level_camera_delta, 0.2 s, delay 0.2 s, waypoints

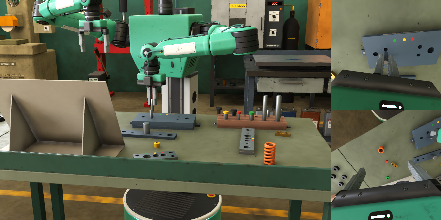R -300 167 1572, 0 100 0, 91 0 -42, 110. L -60 381 1499, 0 100 0, 91 0 -42, 10. Base. Camera 474, 0 27 96, 100 2 0

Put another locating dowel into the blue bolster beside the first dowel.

R500500500500500500500 L500515500500500500490 B500500500
